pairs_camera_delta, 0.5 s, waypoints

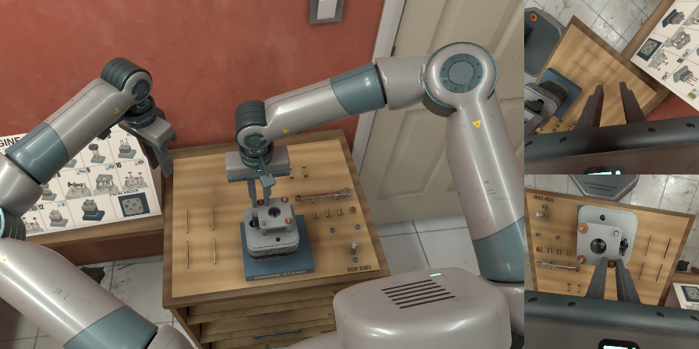R -4 61 932, 4 58 81, -99 12 -4, 17. L -236 -18 931, 4 59 81, -81 -46 37, 32. Base. Camera 1017, -4 -59 -81

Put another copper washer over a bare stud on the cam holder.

R: position x=+0 y=+1 z=+2 rotation rx=+0.0 ry=-0.3 rz=-0.8 grip=+10 | L: position x=+0 y=+0 z=+0 | base forward=+0 left=-1 turn_left=+0.0
